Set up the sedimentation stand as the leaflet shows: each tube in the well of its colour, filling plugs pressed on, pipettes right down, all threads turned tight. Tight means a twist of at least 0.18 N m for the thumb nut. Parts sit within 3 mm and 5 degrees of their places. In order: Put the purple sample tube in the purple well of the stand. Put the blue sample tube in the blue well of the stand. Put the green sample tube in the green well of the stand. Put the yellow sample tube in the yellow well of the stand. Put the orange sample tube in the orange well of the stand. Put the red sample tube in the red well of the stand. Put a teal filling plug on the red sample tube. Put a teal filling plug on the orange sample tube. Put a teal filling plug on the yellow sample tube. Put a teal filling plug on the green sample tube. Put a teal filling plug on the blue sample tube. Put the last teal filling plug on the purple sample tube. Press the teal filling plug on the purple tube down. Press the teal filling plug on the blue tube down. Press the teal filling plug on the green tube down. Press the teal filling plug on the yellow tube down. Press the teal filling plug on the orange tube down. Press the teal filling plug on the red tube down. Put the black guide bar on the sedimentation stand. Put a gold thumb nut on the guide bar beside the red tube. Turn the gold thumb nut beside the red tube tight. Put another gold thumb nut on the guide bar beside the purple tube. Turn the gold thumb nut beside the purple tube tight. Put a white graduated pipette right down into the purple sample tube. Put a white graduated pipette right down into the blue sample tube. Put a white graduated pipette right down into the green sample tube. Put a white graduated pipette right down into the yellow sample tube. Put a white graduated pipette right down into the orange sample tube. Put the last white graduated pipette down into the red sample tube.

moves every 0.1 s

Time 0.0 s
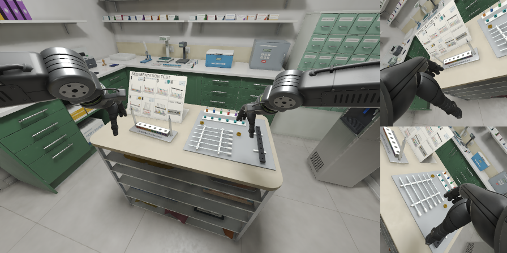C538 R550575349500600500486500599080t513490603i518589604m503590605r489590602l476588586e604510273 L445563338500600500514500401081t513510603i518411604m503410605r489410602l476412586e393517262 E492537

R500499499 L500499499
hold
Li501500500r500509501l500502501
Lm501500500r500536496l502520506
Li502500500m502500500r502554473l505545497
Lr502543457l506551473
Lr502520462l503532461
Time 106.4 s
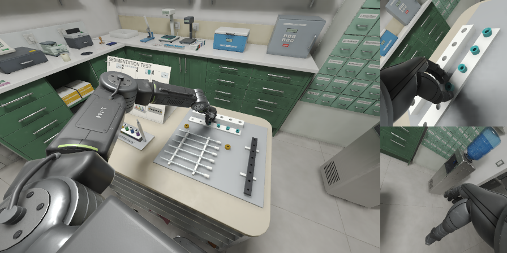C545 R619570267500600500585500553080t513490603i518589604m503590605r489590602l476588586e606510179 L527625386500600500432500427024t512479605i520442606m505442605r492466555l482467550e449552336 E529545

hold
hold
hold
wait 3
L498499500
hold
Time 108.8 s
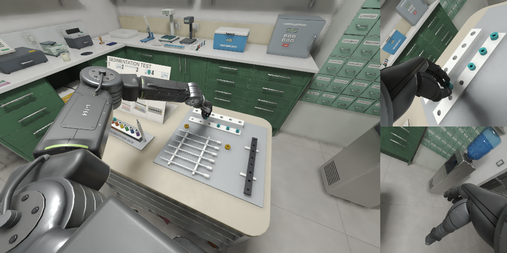C545 R619570267500600500585500553080t513490603i518589604m503590605r489590602l476588586e605510179 L518614385501600504436504423011t512472604i520448606m505450604r492466550l482467545e438547333 E529545

L431480489510484496500t502493498i499506498l500499499
L428484489510483497500
L427485489510482497500t501495498i500504498m500500499r500499499l500499499
L427486489510482498500t501496499r500499500l500499500
L428487489510482499500t501495499i499505499
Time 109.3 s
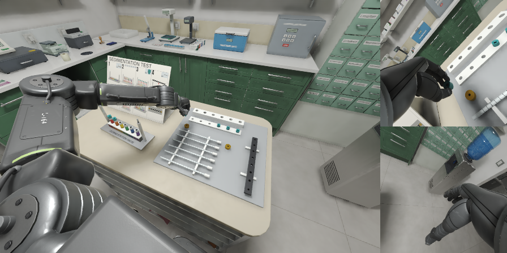C545 R619569267500600500585500553080t513490603i518589604m503590605r489590602l476588586e606510179 L491607382503598519456519412011t512472604i520448605m506449604r492465548l482465544e413548322 E529545

L427488489509482500500t502491497i499507498m500503499
L427490489507482501500t502489497r499499499l500500499
L427492490506482502500
L427493490504483503500i498508498
L426495490503483503500t502491497r500500499
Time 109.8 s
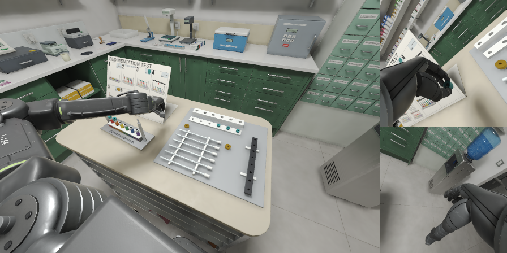C545 R619569267500600500585500553080t513490603i518589604m503590605r489590602l476588586e606510180 L462603379497596529478528407010t512471604i520448606m506450604r491464548l482465543e395554304 E529545

L426497490501484503500i498507498
L426499490501484503500t502493498i499506498m499502500e477517453
L426500491500485503500m499501500
L429501491500485503500t502494499
L433502491499486503500i499505498
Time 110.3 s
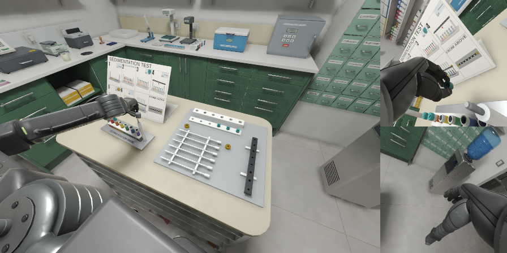C545 R619570267500600500585500553080t513490603i518589604m503590605r489590602l476588586e606510180 L433602375488595529497529404010t512472604i520448606m505450604r491464547l482465543e385560286 E529545

L443506492497488503500
L454510494496490502500t501494499m501500500r500500501l500500501
L469514496494494502500t501495499i499504499
L483514498494496501500t501496499r500501502
L493510499t501497499m500499500l501501502
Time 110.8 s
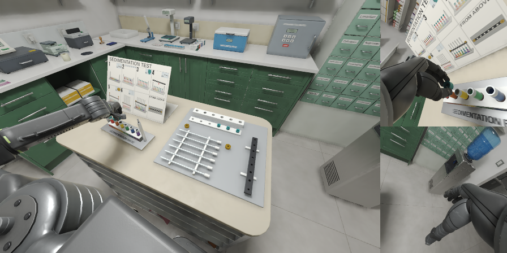C545 R619570267500600500585500553080t513490603i518589604m503590605r489590602l476588586e606510180 L416606373482596521508523403011t512472605i520447605m506450604r491465549l481465544e383561279 E529545

Lt501498499i500503499r500501502e501503502
Lr500500502l501501502
Lt501496499i500504499r500500502
Lt501492498i499505499m500502500r500500501
Lt502490497i499506498m500503499r500500498l500499499
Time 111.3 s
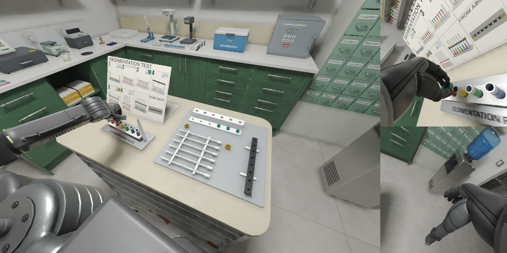C545 R619570267500600500585500553080t513490603i518589604m503590605r489590602l476588586e606510180 L415608373481596519509521403011t512472604i520448605m505449605r492465551l482467546e383562279 E529545

L500500498i499507498l500500498
L500503498500501499500l500500498
L500506497500501498500t502493498r500499498l500499498
L500506497i499506498l500499499
L500505498
